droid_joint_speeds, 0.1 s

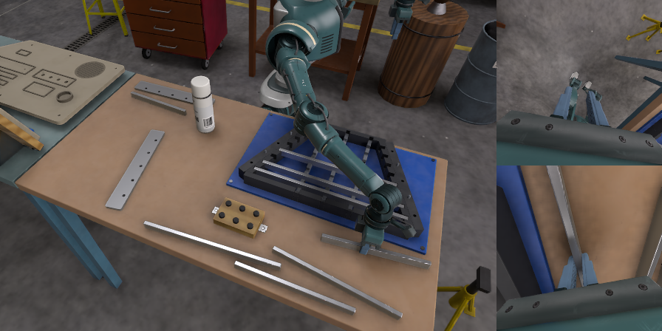R joints 80 58 -91 34 -91 77 -34, 492 -650 18, 2 -12 -99, 18 -98 12, 12. L joints 123 65 -102 129 112 -96 86, 325 246 209, 0 0 -100, 38 -92 0, 28. Torso joints 468. Base. Camera 421 -1234 936, -31 58 -75, 89 46 0

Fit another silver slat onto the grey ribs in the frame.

[0.14, 0.08, -0.01, 0.14, -0.06, 0.12, 0.06, 1.00, 0.00, 0.01, 0.00, 0.01, 0.00, 0.00, 0.00, 0.74, 0.001, 0.000, 0.000, 0.00]
